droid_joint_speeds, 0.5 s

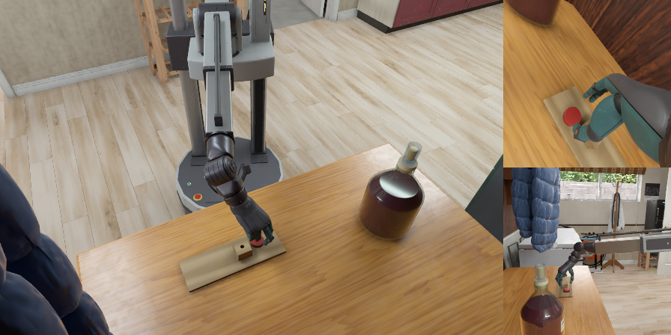R joints -1 82 239 31 -59 -57, 824 103 829, -1 1 -100, 68 73 0, 56, tips 15 12 122, 24 83 123, 6 83 123, -9 32 78, -18 32 70. Torso joints 634. Camera 1407 59 1694, -70 3 -71, 6 100 -1

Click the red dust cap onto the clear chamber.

[0.00, -0.01, -0.001, 0.00, 0.01, -0.01, 0.40, 0.000, 0.000, 0.000, 0.000, 0.000, 0.000, 0.000, 0.000, 0.000, 0.000, 0.000, 0.000, 0.000, 0.000, 0.000, 0.000]
